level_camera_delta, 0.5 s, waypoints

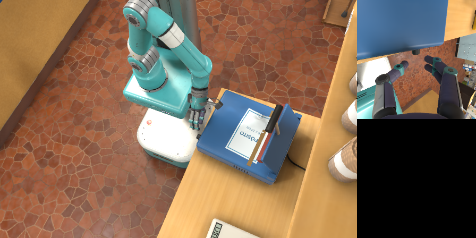R -60 1040 438, -11 82 -57, -40 -56 -73, 30, tips 0 -23 122, 10 21 123, -10 22 123. Camera 1107, -12 91 40, 99 13 0

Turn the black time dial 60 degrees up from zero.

R495539473500500500501t500500500i500500500m500500500
